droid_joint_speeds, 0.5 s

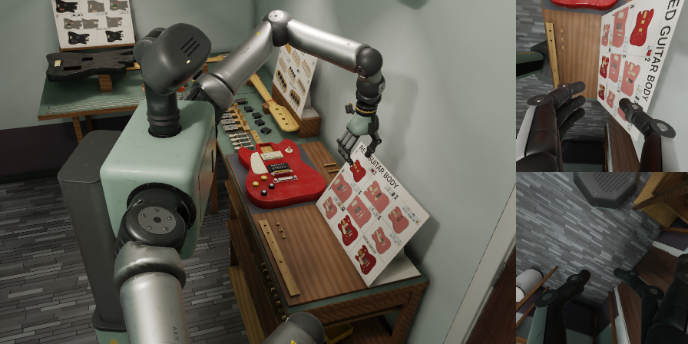R joints 71 74 -91 134 -79 -18 93, 328 -323 152, 0 0 -100, 57 82 0, 34, tips 0 -27 145, 23 102 129, 0 25 147, -23 102 130. L joints 132 48 -131 97 -80 25 -28, 535 361 376, 0 0 -100, 94 35 1, 50, tips 0 35 145, 23 -33 147, 0 -32 147, -23 -33 146. Torso joints 864. Base. Camera 286 -788 1122, -4 81 -59, 100 6 2

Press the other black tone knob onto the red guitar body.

[0.00, 0.00, 0.00, 0.00, 0.00, 0.00, 0.00, 0.73, 0.000, 0.000, 0.000, 0.000, 0.000, 0.000, 0.000, 0.000, 0.000, 0.000, 0.000, 0.000, 0.00, 0.00, 0.01, 0.01, 0.00, 0.00, 0.01, 0.60, 0.000, 0.000, 0.000, 0.000, 0.000, 0.000, 0.000, 0.000, 0.000, 0.000, 0.000, 0.000, 0.000, 0.000, 0.000, 0.000]
